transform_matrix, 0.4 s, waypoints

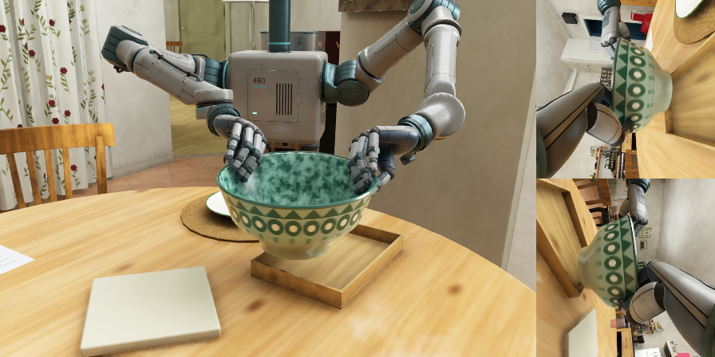R 649 54 893, 78 1 -63, 29 88 37, 0, tips 17 42 118, 20 56 121, 4 59 122, -12 62 119, -28 59 108. L 662 269 892, 78 -9 -62, -17 92 -35, 0, tips 16 -40 120, 21 -54 120, 3 -53 123, -12 -53 119, -27 -55 107. Camera 1407 278 1146, -93 -21 -31, -22 97 0
right matrix: -0.555 0.291 0.779 0.649 0.471 0.882 0.006 0.054 -0.685 0.370 -0.627 0.893; gripper: 0.000; thumb: 0.017 0.042 0.118; index: 0.020 0.056 0.121; middle: 0.004 0.059 0.122; ring: -0.012 0.062 0.119; little: -0.028 0.059 0.108
left matrix: -0.599 -0.173 0.782 0.662 -0.383 0.920 -0.090 0.269 -0.703 -0.353 -0.617 0.892; gripper: 0.000; thumb: 0.016 -0.040 0.120; index: 0.021 -0.054 0.120; middle: 0.003 -0.053 0.123; ring: -0.012 -0.053 0.119; little: -0.027 -0.055 0.107

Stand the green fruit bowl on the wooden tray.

right matrix: -0.549 0.287 0.785 0.603 0.474 0.881 0.009 0.103 -0.688 0.377 -0.620 0.882; thumb: 0.022 0.073 0.098; index: 0.020 0.041 0.114; middle: 0.005 0.048 0.117; ring: -0.011 0.055 0.117
left matrix: -0.598 -0.177 0.781 0.616 -0.389 0.917 -0.090 0.320 -0.700 -0.358 -0.618 0.881; thumb: 0.020 -0.075 0.097; index: 0.020 -0.040 0.114; middle: 0.006 -0.035 0.112; ring: -0.012 -0.047 0.116
